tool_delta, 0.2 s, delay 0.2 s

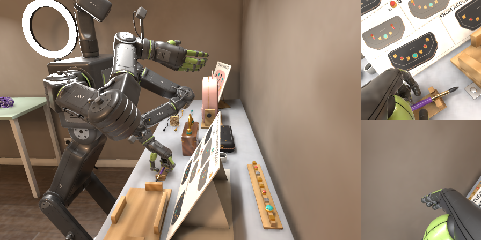R 33 68 853, 63 1 78, 71 38 -59, 96, tips 15 -12 123, 21 106 124, 4 106 125, -13 107 122, -28 104 102. L -103 562 882, -1 99 -15, -98 3 22, 13, tips 18 -27 107, 19 -67 108, 7 -43 70, -10 -41 62, -22 -41 55. Base. Camera 577, -2 35 94, 100 5 0

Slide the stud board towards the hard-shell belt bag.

R500500500 L502500484500500500499t500500500i500500500m500499503r500500503l501502503
